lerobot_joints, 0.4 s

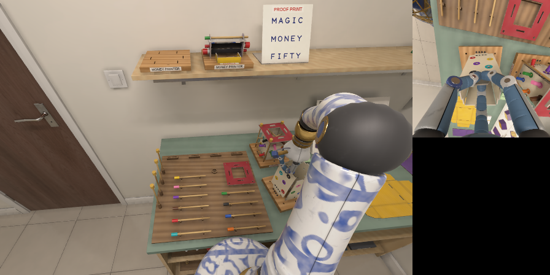R joints 24 18 -2 108 1 54 -10, 441 -186 992, 0 0 -100, 96 -28 0, 0, tips 0 -6 146, 7 3 146, -9 6 146. Torso joints 534. Base. Head -2 43. Camera 23 148 1564, 73 -2 -68, -3 -100 0
{"j1.pos": 23.9, "j2.pos": 18.3, "j3.pos": -2.4, "j4.pos": 107.6, "j5.pos": 0.8, "j6.pos": 54.1, "j7.pos": -10.3, "grip.pos": 0, "thumb_x.pos": 0.0, "thumb_y.pos": -5.8, "thumb_z.pos": 146.4, "index_x.pos": 6.6, "index_y.pos": 3.1, "index_z.pos": 146.0, "middle_x.pos": -8.9, "middle_y.pos": 6.0, "middle_z.pos": 146.2, "t1.pos": 534.5, "forward.pos": 0.0, "left.pos": 0.0, "turn_left.pos": 0.0, "pan.pos": -1.6, "tilt.pos": 43.1}

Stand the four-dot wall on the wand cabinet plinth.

{"j1.pos": 23.5, "j2.pos": 18.6, "j3.pos": -3.1, "j4.pos": 107.5, "j5.pos": 0.4, "j6.pos": 53.6, "j7.pos": -7.8, "grip.pos": 0, "thumb_x.pos": 0.0, "thumb_y.pos": 4.7, "thumb_z.pos": 140.3, "index_x.pos": -6.7, "index_y.pos": -4.1, "index_z.pos": 137.2, "middle_x.pos": 4.2, "middle_y.pos": -2.0, "middle_z.pos": 138.8, "t1.pos": 534.5, "forward.pos": 0.0, "left.pos": 0.0, "turn_left.pos": 0.0, "pan.pos": -1.6, "tilt.pos": 43.1}
